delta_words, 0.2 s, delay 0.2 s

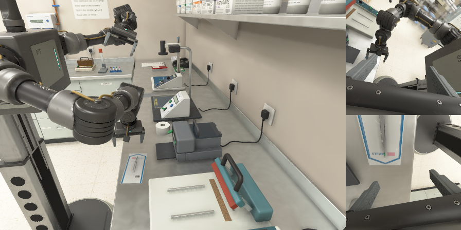R -213 529 755, -19 94 30, -94 -9 -32, 110. L -248 140 945, -12 51 -85, -92 -38 -10, 110. Camera 608, -1 46 89, 100 1 0

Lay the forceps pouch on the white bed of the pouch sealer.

R down 21 near 13 tipnear 19 cw 6 tipright 1 L right 0
